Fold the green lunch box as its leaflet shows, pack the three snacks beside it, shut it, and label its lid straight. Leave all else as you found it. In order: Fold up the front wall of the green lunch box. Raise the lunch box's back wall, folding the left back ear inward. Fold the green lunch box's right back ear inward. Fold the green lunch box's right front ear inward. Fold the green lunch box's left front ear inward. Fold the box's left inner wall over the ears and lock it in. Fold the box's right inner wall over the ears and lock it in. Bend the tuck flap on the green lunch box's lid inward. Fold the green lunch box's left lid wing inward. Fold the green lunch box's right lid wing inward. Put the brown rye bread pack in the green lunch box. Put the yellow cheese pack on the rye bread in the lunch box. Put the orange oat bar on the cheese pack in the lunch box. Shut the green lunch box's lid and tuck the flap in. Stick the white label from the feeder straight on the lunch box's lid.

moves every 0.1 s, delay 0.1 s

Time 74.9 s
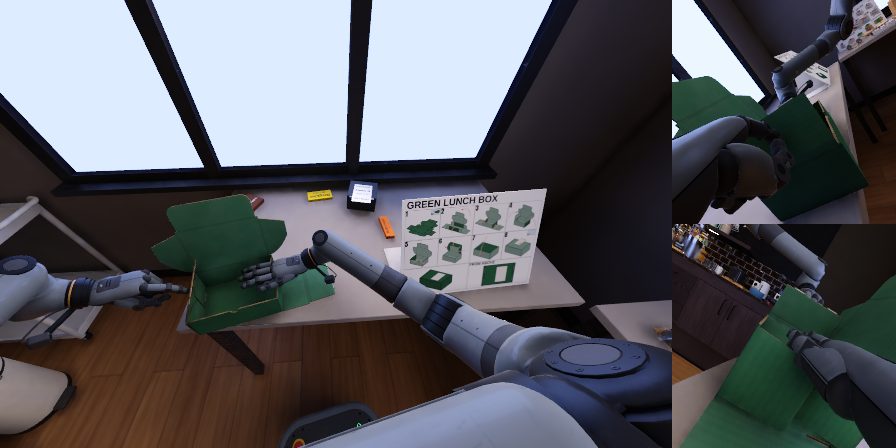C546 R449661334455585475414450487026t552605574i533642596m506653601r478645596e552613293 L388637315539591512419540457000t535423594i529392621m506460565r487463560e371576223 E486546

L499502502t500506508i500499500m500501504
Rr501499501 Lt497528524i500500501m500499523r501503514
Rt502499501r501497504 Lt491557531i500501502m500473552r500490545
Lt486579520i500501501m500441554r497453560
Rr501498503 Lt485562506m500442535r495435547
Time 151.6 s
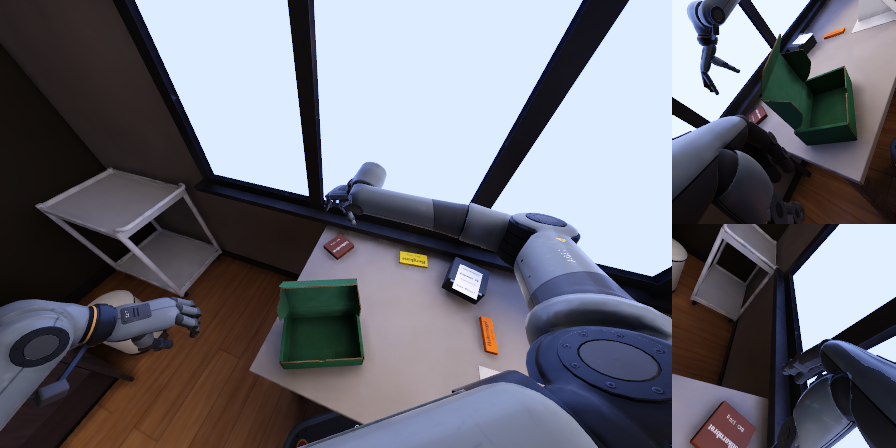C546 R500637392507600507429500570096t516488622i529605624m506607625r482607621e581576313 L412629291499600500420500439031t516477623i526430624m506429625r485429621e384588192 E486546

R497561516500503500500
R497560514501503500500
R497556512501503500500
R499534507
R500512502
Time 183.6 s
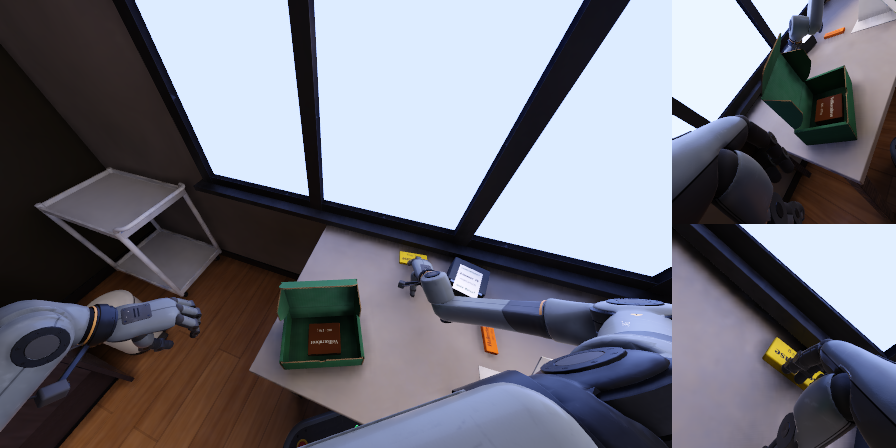C546 R569688360502599511521488597096t517484619i529606623m506607625r482607621e607585278 L412629291500600500420500439031t516477623i526430624m506429625r485429621e384588191 E486546

R499492528497505501500t500503503
R499494532497505501500
R500496531497505500500
R500501522497503500500
R500506513499502500500
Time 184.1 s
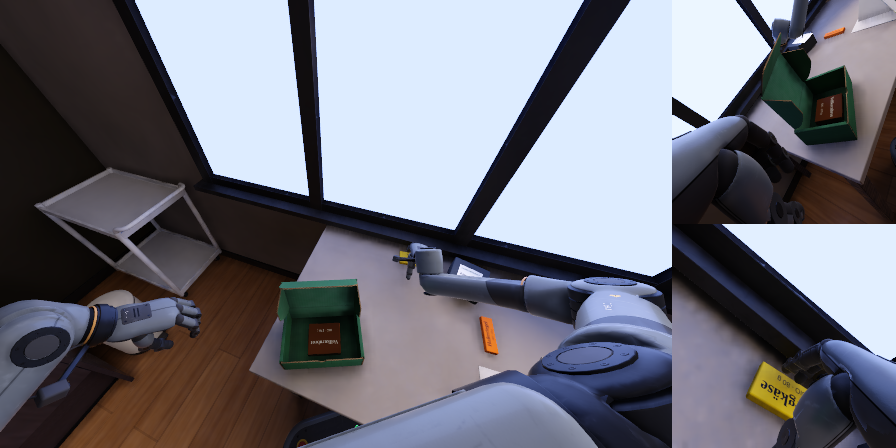C546 R569684375501600505531495595096t517487622i529606623m506607625r482607621e602586287 L412629291500600500420500439031t516477623i526430624m506429625r485429621e384588191 E486546

R500507506500501500500e493504506
R500506501
hold
hold
R500500500
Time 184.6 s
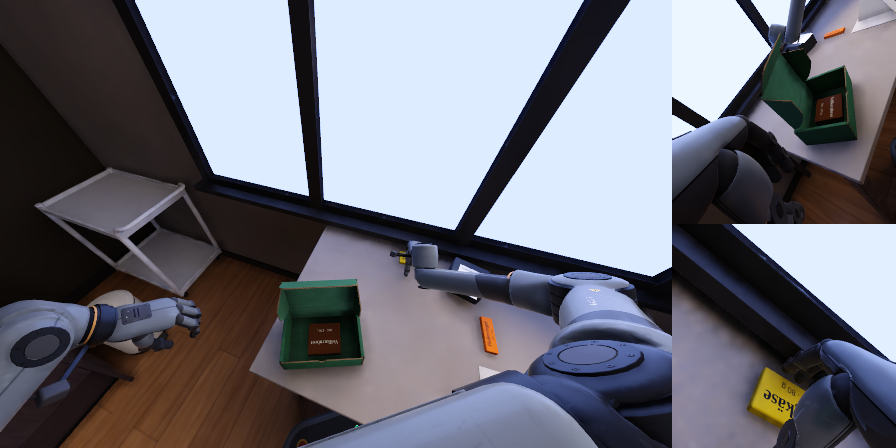C546 R569687378501600503533497594096t517487622i529606623m506607625r482607621e599588290 L412629291500600500420500439031t516477623i526430624m506429625r485429621e384588191 E486546

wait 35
R500501500
R500502500
R500502500
R499501498
R498501495
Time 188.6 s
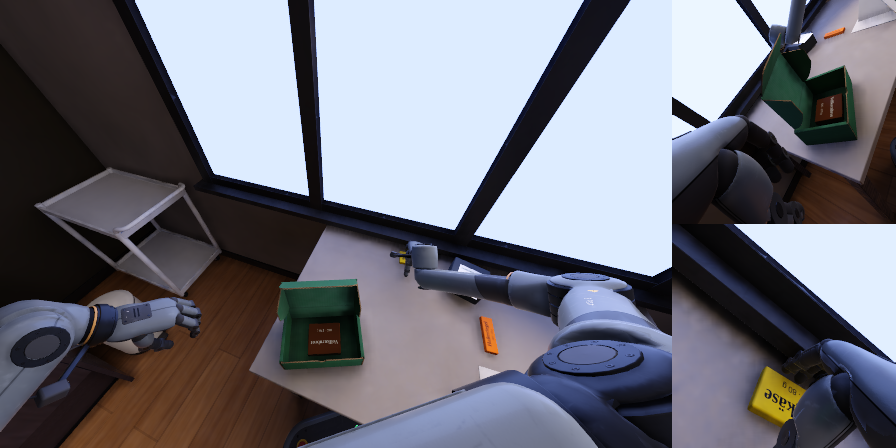C546 R570687378501600503533496594096t517487622i529606623m506607625r482607621e598588290 L412629291500600500420500439031t516477623i526430624m506429625r485429621e384588191 E486546

R497502491
R497502488
R496501487
R495501486
R495501485
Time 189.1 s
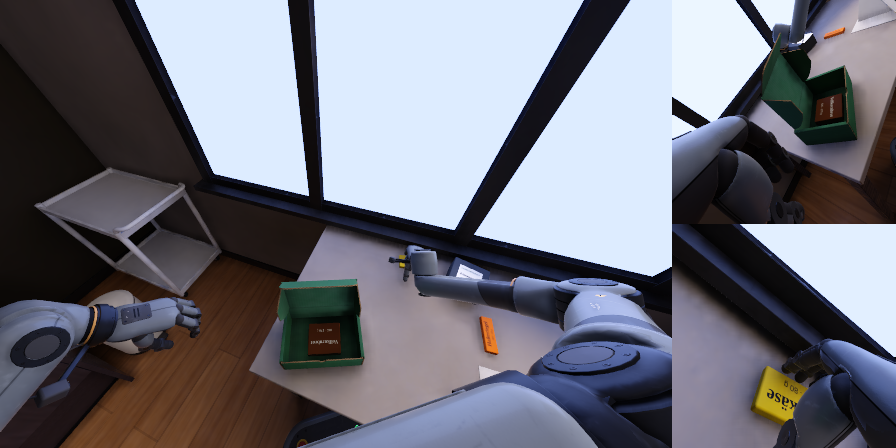C546 R568688373501600504533496594096t517487622i529606623m506608624r482607621e600588288 L412629291500600500420500439031t516477623i526430624m506429625r485429621e384588191 E486546

R496502486m500498501
R497502490
hold
Rm500497501
hold
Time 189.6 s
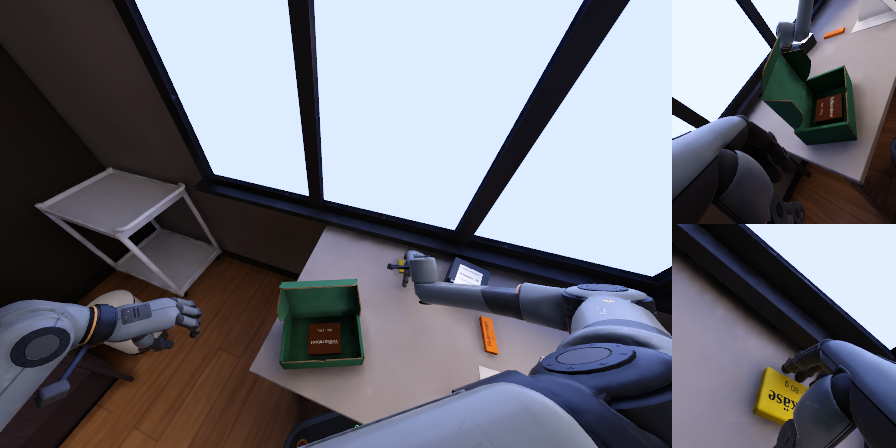C546 R566688368502600504533496594096t517487622i529606623m506609624r482607621e602588285 L412629291500600500420500439031t516477623i526430624m506429625r485429621e384588191 E486546

Rm500496501
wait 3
Rm500496500
hold
Rr500499501
Rm500497501
hold
hold
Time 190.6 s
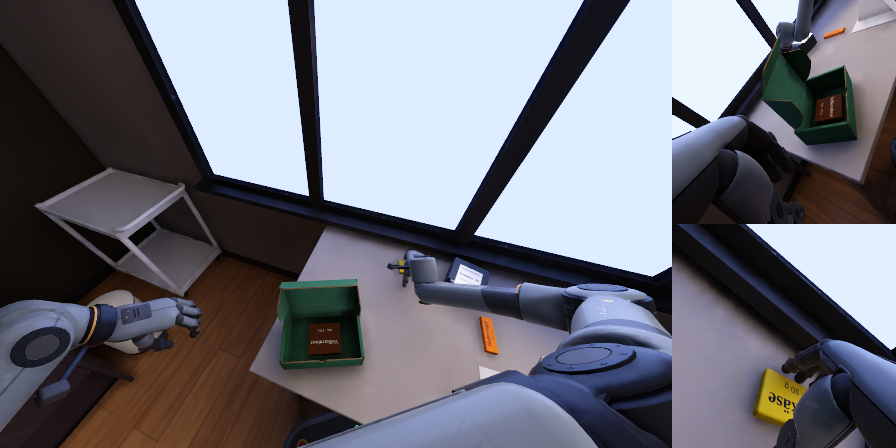C546 R566688368502600504533496594096t517487622i529606623m506607625r482607621e602588285 L412629291500600500420500439031t516477623i526430624m506429625r485429621e384588191 E486546

hold
hold
hold
Rr500500499
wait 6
Rr500500501
hold
hold
Rm500498501
hold
hold
hold
hold
Rm500498500
hold
Rr500500499
hold
hold
hold
hold
Rr500500501
hold
R500500500500500500500t500504501i500497501m500494500r500497501
R500499501500498500500t500502501i500498501m500495500
R500497503499494499500t500504501i500497501m500493500r501495500
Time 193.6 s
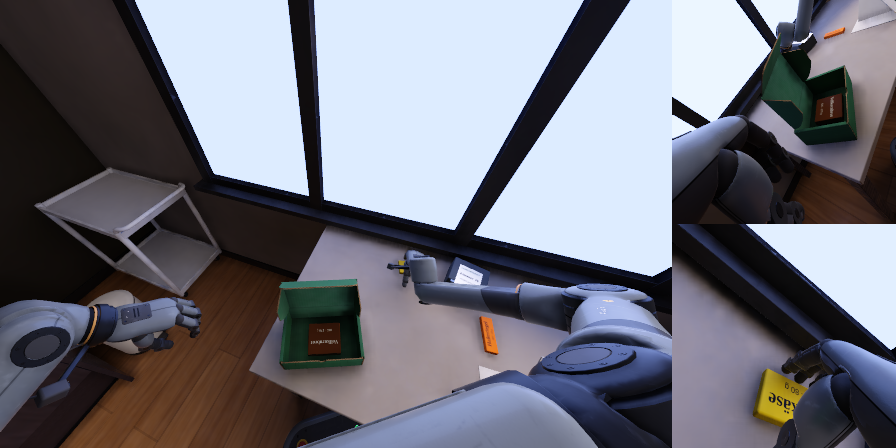C546 R566688368502600504533496594096t517487622i529605624m506606624r482607621e602588285 L412629291500600500420500439031t516477623i526430624m506429625r485429621e384588191 E486546

R508496506499490498500i500498501m500494500r500496500
R521496509499488497500t500503501i500499500m500497500r500499500
R521499509499489498500t499503501i500498500r500497500
R510502506499492499500i500499500m500499500r500500499
R502505504500495499500t500505500i500495500m500498500r500496500
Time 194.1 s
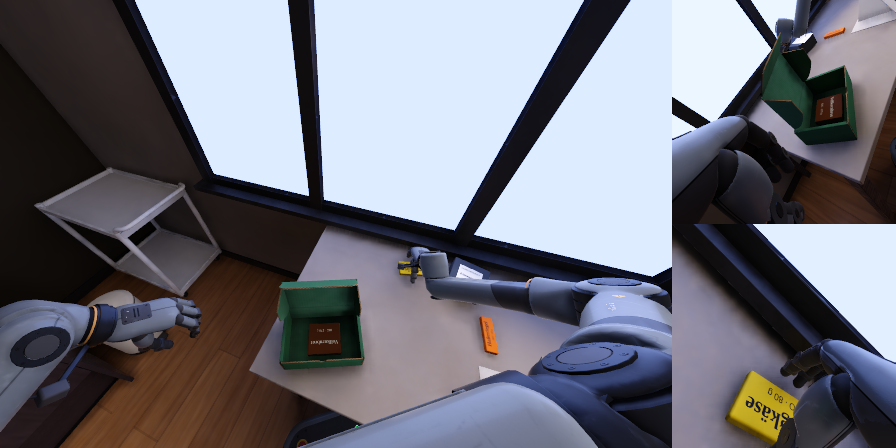C546 R572687371505600502516497599092t517492623i529601625m506599624r482602621e604584285 L412629291500600500420500439031t516477623i526430624m506429625r485429621e384588191 E486546

R500506503t500504501i500499500r501494500
R499505503t500507501i500497501m500498500
R500503503t500503500i500497500m500496500
R500502503m500495500r500495500
R501502503m500495500
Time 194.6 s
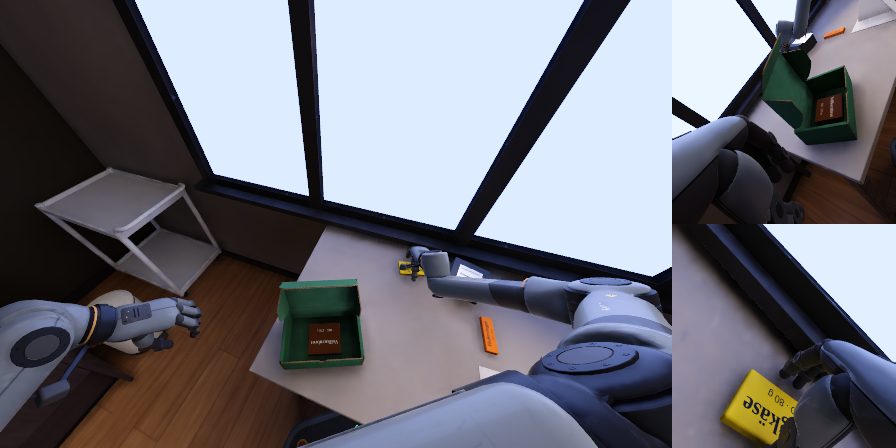C546 R573689373505600503511497599083t516497624i528597626m506596624r483595621e602586286 L413629291500600500420500439031t516477623i526430624m506429625r485429621e384588191 E486546

R501501503t500504500i500497499r500497500
Rt500505500i500496500
Rt500505500
Rt501506500i500496500m500497500r500497500
Rt501507500
Rt500503501i500501500m500499500r500498500
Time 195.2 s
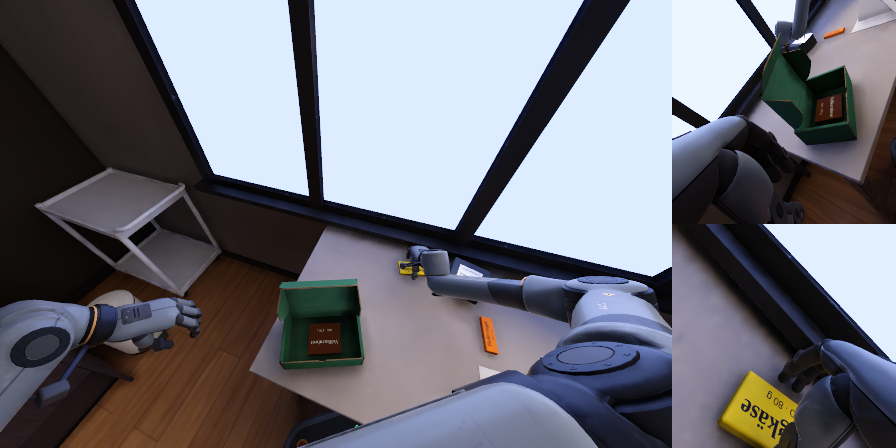C546 R573689374505600502511497599076t516499623i528590625m506591624r484590621e602586287 L413629291500600500420500439031t516477623i526430624m506429625r485429621e384588191 E486546

Rt500508501i500498500m500498500
Rt500510501i500496500m500497500r500497500
R500502500t501512500i500494500
Rt501511500m500498500
Rt501511500i500496500m500497500
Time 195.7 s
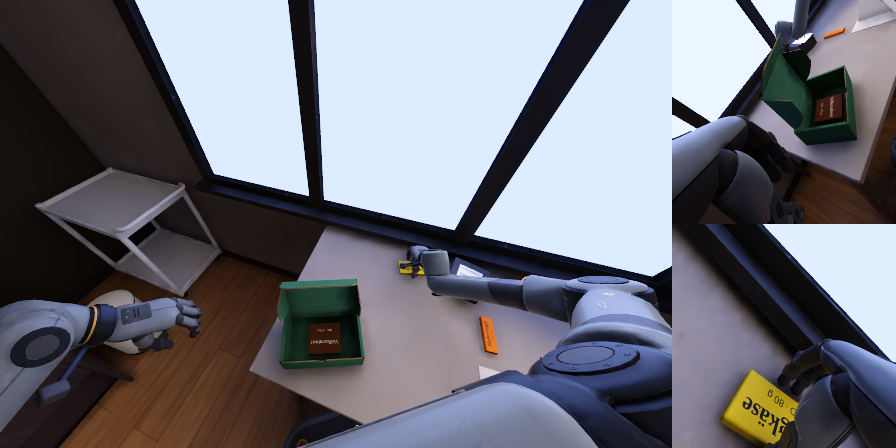C546 R573689374505600502511497599064t516505624i527585625m506587624r484586621e602586287 L413629291500600500420500439031t516477623i526430624m506429625r485429621e384588191 E486546

Rt501510500i500496500m500496500
Rt501501500i500501500m500499500
Rt501502500i500501500m500498500r500497500
Rt501503500i500498500r501492500
Rt501508500i500495500m500498500r500498500
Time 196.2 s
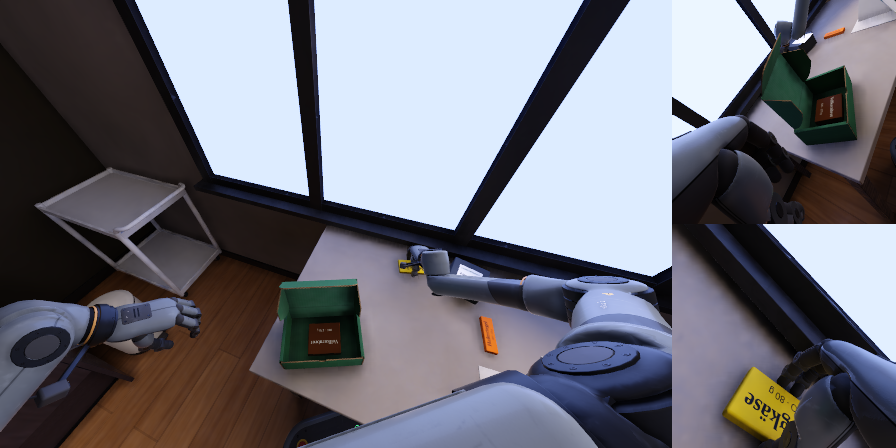C546 R573689374505600502511497599058t517509624i527583625m506583624r484584621e602586287 L413629291500600500420500439031t516477623i526430624m506429625r485429621e384588191 E486546

Rt501511500i500494500m500498500
Rr500499500
Ri500495500m500498500r500499500
Rt501511499
Ri500495499r500499500
Ri500495499
Rm500497499
hold
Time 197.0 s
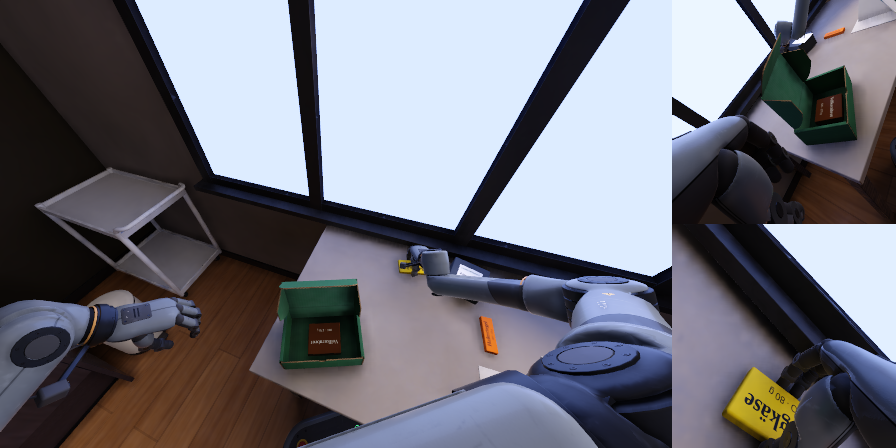C546 R573689374505600502511497599054t516510623i527580625m506581624r484582621e602586287 L413629291500600500420500439031t516477623i526430624m506429625r485429621e384588191 E486546

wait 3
R500483500
R500464498e516470499
R495458488
R489463473500499500500
R483474458500498500500
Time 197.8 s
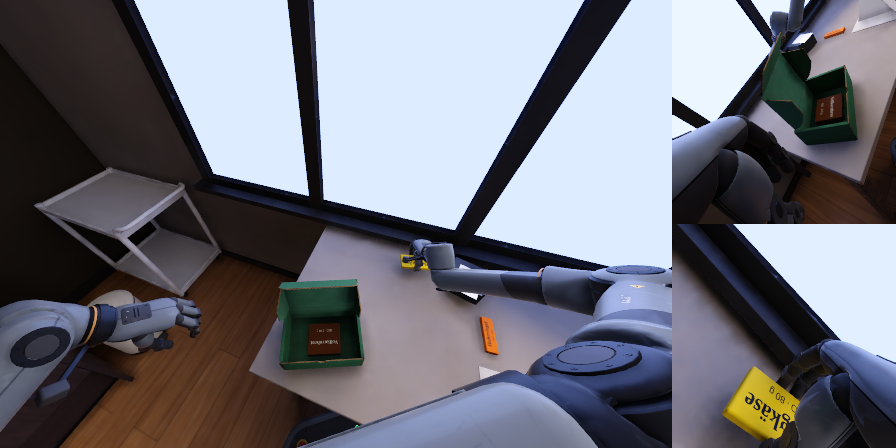C546 R572677371505600503512497599054t516510623i527580624m506581624r484582621e607576285 L412629291500600500420499439031t516477623i526430624m506429625r485429621e384588190 E486546

R478485447500497500500
R476491442500497500500
R476492442499497500500e509486486
R475492442499497500500e507489488
R475493442500497500500e506495487
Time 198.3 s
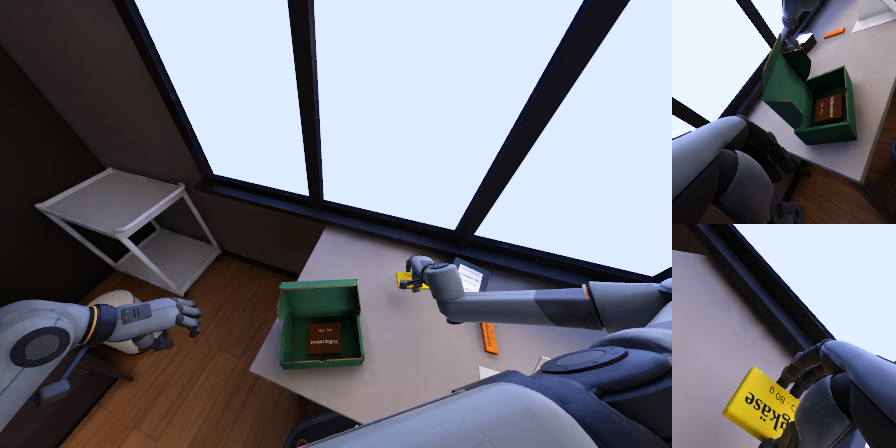C546 R560668344505600503507497600054t516510623i527580624m506581624r484582621e615566277 L412629291500600500420500439031t516477623i526430624m506429625r485429621e384588191 E486546

R476493441500497500500e504500487
R476493442499498500500e503504489
R473493444499498500500
R469493447499497500500
R463494454500497500500
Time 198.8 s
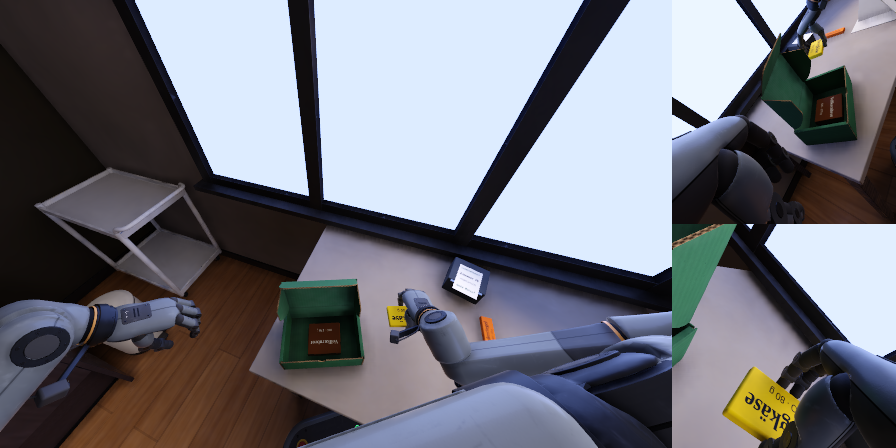C546 R546663312505600503502497600054t516510623i527580624m506581624r484582621e617567270 L412629291500600500420500439031t516477623i526430624m506429625r485429621e384588191 E486546

R456496462500498501500
R450498474499498500500e477555496
R447500484499498500500e467557502
R445501491e460555505
R444501495499499500500e454551506
